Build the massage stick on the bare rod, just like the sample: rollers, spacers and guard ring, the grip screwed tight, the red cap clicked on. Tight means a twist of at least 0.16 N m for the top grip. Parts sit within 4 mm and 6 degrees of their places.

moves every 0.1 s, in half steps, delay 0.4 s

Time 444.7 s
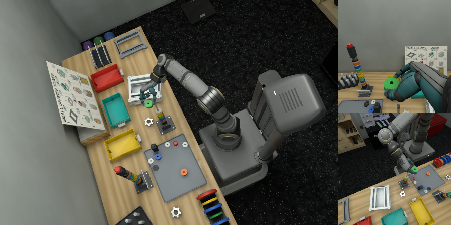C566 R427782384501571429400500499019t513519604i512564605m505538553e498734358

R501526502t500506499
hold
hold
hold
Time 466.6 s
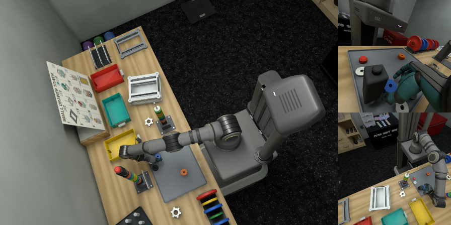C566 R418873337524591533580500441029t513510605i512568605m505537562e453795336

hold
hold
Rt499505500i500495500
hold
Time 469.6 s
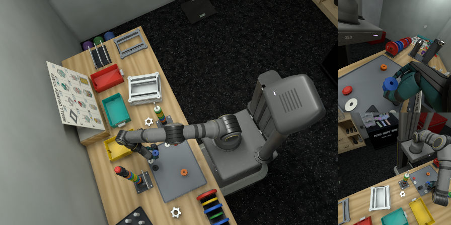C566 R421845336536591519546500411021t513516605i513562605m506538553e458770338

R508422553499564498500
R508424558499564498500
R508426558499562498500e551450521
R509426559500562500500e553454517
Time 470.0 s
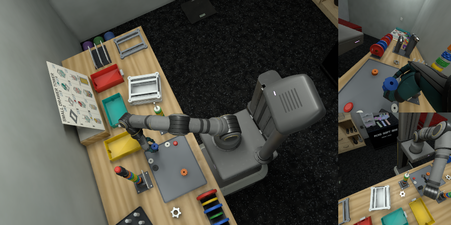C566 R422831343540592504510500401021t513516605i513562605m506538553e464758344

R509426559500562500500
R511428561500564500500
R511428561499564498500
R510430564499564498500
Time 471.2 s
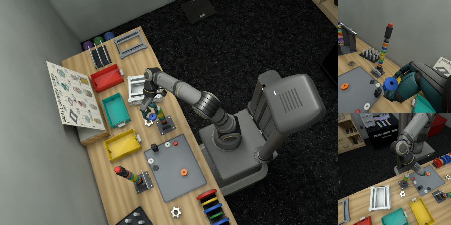C566 R427796371523591466417500444021t513516605i513562605m506538553e494735354

R504476544500542500500
R501492533500532500500
R500514522502522499500
R499530513503514500500
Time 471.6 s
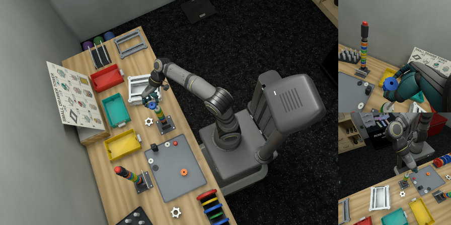C566 R429785382508591460402500482021t513516605i513562605m506538553e506732356

R500536507
R500532503
hold
R499510498500500500500
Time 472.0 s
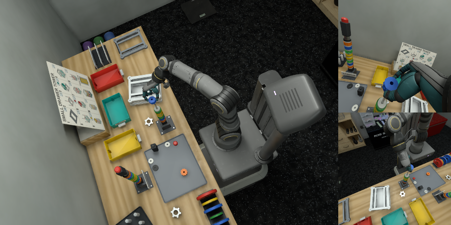C566 R429784388500591459400500500021t513516605i513562605m506538553e511732357

hold
hold
hold
hold
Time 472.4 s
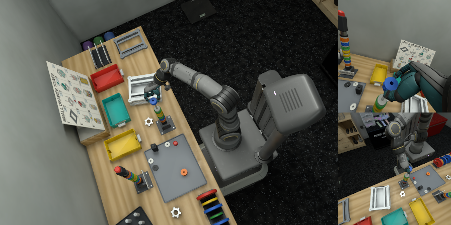C566 R429789388499592460400500502021t513516605i513562605m506538553e511732357

hold
R497498500t502512497
hold
R497500500
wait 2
R497502500
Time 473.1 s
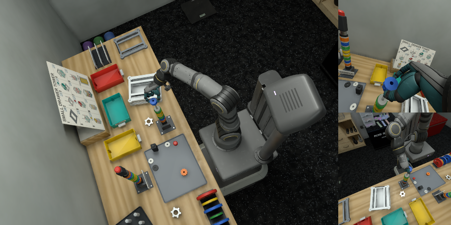C566 R429789388499592460400500502021t513516604i513562605m506538553e511732357

R498504501
R498508501
R500512500
R499516498
R499522498
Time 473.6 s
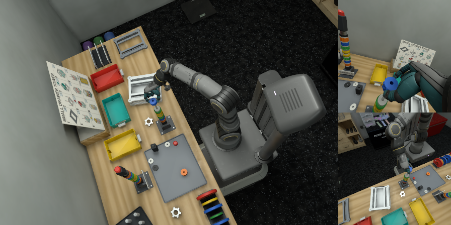C566 R429790388499592460400500502021t514516604i513562605m506538553e511732357

R497530500
R498540501
R498546501
R500548500
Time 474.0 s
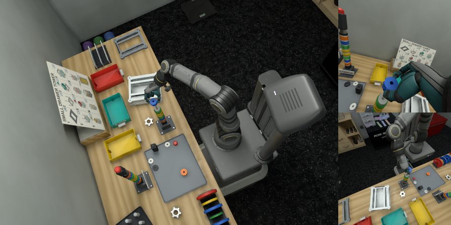C566 R429792388499592460400500502021t514516604i513562605m506538553e510732356

R500550500
R500548500
R497544500
R497534500t500512498
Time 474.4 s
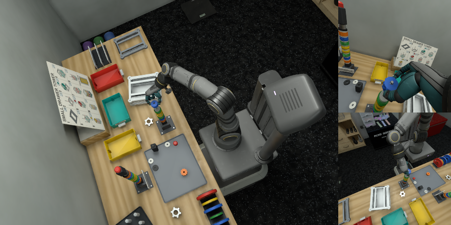C566 R429799388499591460400500502021t514516604i513562605m506538553e508732356

R499524498
R500514500
R500508500
hold
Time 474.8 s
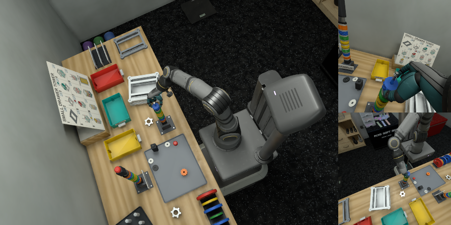C566 R429806388499591460400500502021t514516604i513562605m506538553e503733356

hold
hold
Rt500510498i501491498
R498498501t500503500i500497500
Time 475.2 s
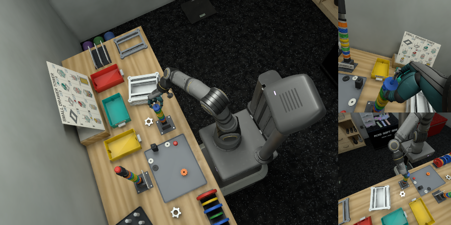C566 R429809388499592460400500502021t514516604i513561605m506538553e502733356

R498496514t500499500i500501500
R499492530t500499500i500501500
R496488547500498500500t500498500i500502500
R490486556497494500500t500498500i500502500
R483488549497488500500t500496500i500505500m500499504e431526514
R474492533497480500500m500500505e431530516
R462498509497470500500t499498500m500500505e430536519
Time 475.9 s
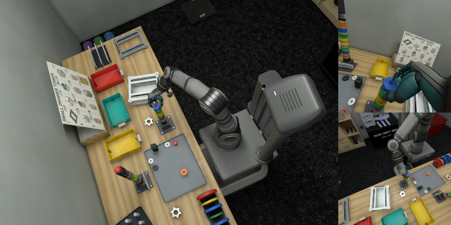C566 R429809390499592460400500502023t514515604i513563606m506538553e500734356

R450504488496460501500m500500505e430542522
R443514467494450499500m500499504
R437520451494444499500m500499503
R437524437493440497500m500500502
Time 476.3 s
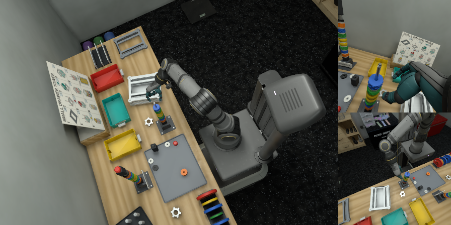C566 R428807398501591459400500498027t514512604i513566606m506537555e490737359

R438528429493440497500
R444534420493438497500
R449540413496438498500
R455548407497438500500
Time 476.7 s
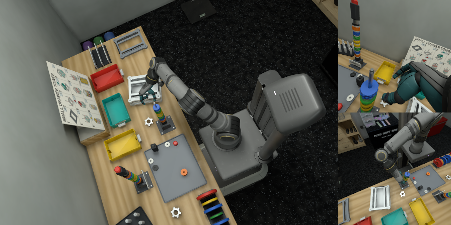C566 R420807396512590458404500474029t513511604i513568606m506537561e478745362

R461554403497440500500
R470564397498440501500
R479574393500440503500
R488582391501440504500e464558455
